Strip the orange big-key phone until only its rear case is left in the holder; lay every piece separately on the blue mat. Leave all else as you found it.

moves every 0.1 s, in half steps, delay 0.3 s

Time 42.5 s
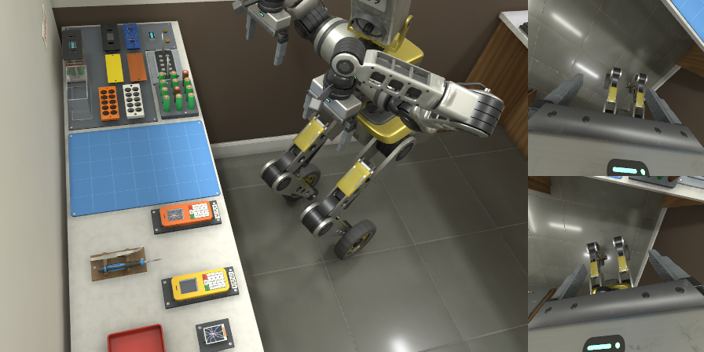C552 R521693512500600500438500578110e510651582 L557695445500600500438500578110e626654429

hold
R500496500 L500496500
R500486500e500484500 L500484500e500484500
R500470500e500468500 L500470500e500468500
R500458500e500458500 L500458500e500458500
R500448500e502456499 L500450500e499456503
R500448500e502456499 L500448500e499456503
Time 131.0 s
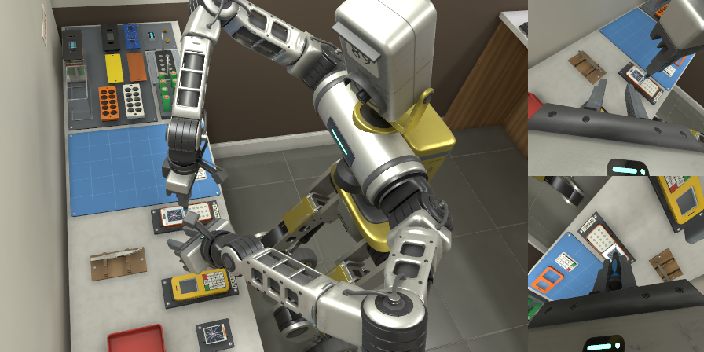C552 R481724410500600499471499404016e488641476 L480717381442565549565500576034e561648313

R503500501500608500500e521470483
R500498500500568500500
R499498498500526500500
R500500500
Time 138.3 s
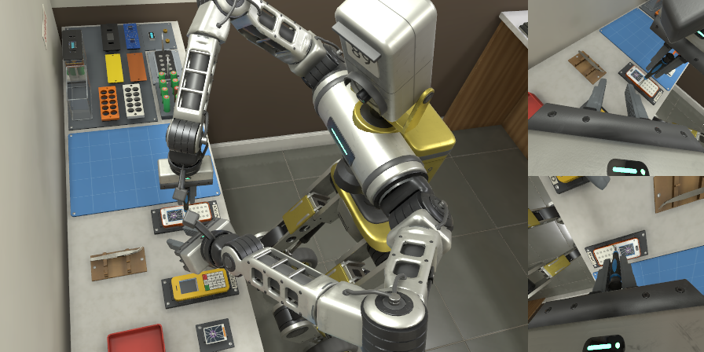C552 R481725410500600500403500474016e493633470 L480717381442565549565500576034e561648313

R500502500500384500500
R499502498498384501500
R499502498498382501500e489524511
R499502498499382498500
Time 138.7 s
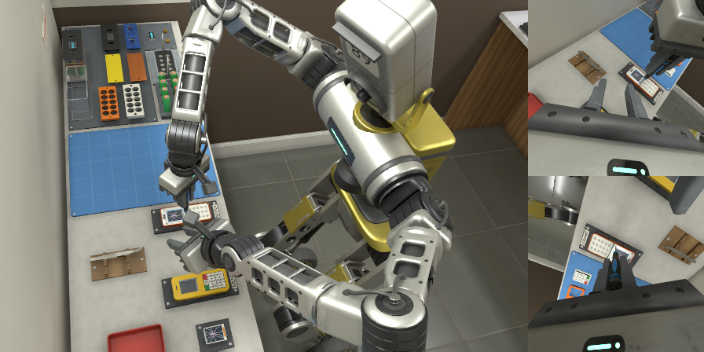C552 R481725410500600500453500412016e489639474 L480717381442565549565500576034e561648313

R499502498500384500500
R500502500500384500500
R500502500500384500500e490520508
R502502499500384500500
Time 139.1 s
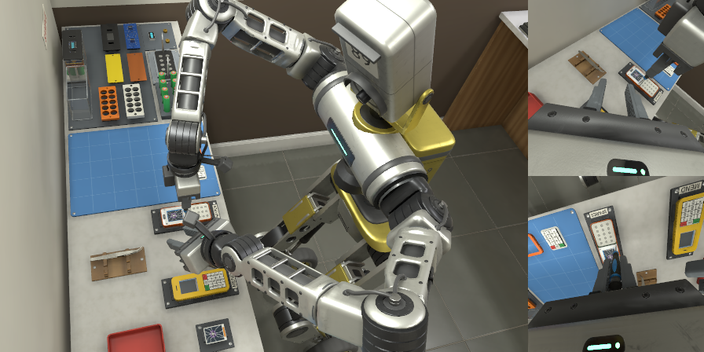C552 R481725409500600500547500412016e486645477 L480717381442565549565500576034e562649313

R502502499499384498500
R502502499499384498500e494518507
R502502499499384498500
R503502501500382500500
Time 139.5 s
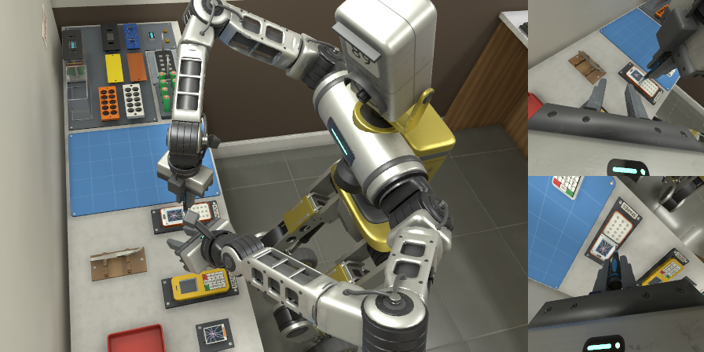C552 R481725409500600500595500468016e485649478 L480717381442565549565500576034e562648313

R503502501498382501500
R501502502499384498500e496514506
R501502502499384498500
R501502502500384500500
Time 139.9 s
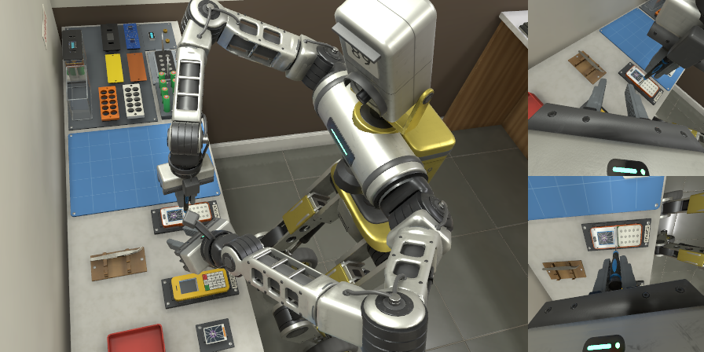C552 R481725409500600500586500552016e483653479 L480717381442565549565500576034e562648313

R501502502500384500500
R501502502500382500500e497510499
R501502502500382500500
R501502502500384500500
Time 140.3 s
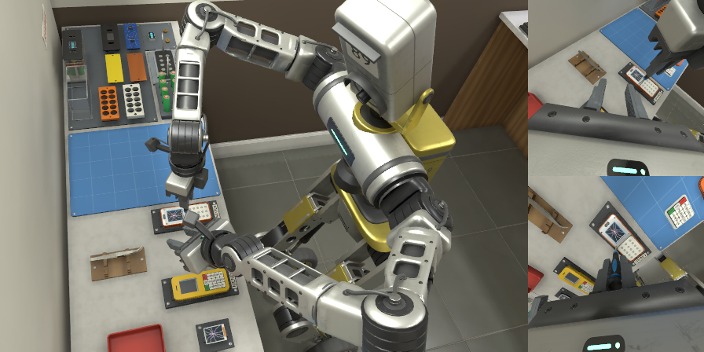C552 R482725409500600500506500600016e482657481 L480717381442565549565500576034e562648313

R499502503500384500500
R499502503500392500500e498508501
R499498503500432500500
R500492500502482499500
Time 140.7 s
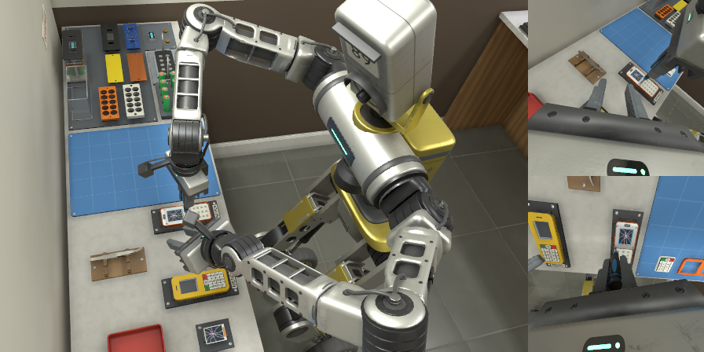C552 R482725410500600500436500577016e482659481 L480717381442565549565500576034e562648313

R500492500502544499500
R501496497501592502500
R501498497501612502500
R501498497500616500500e504484494
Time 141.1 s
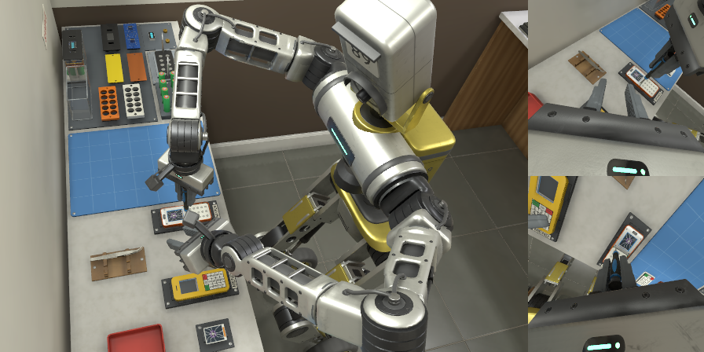C552 R481724410501600500418500557016e482659481 L480717381442565549565500576034e561648313

R499500498500616500500
R499500498500616500500
R499500498500618500500e504484499
R499498498500618500500
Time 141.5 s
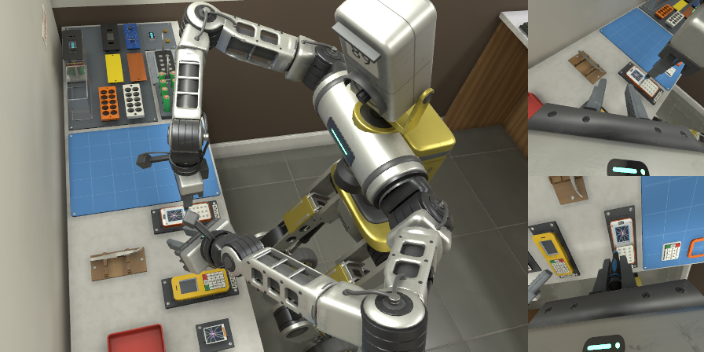C552 R482724409500600500488500599016e482657480 L480717381442565549565500576034e562648313

R499498498500616500500
R500500500500616500500e506482493
R500500500500618500500
R499500498500618500500
